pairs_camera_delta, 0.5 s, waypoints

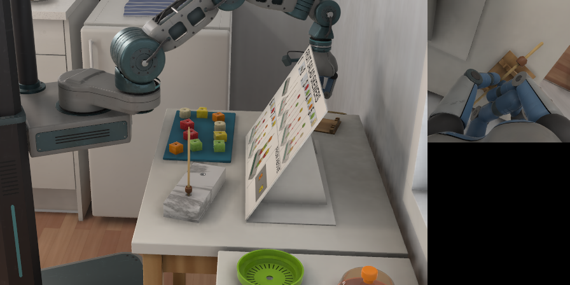R 270 -97 1938, -6 93 36, 38 -32 87, 0, tips 0 -10 157, -14 0 131, 0 10 158, 23 0 97. Base. Camera 810, 2 -90 -43

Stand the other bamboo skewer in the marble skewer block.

position x=-103 y=-66 z=+2 rotation rx=-18.2 ry=+13.9 rz=-2.7 grip=-1 thumb thumb_x=+0 thumb_y=+5 thumb_z=-1 index index_x=-3 index_y=+0 index_z=-2 middle middle_x=+0 middle_y=-6 middle_z=-4 ring ring_x=+1 ring_y=+0 ring_z=+1 | base forward=+0 left=+0 turn_left=+0.0
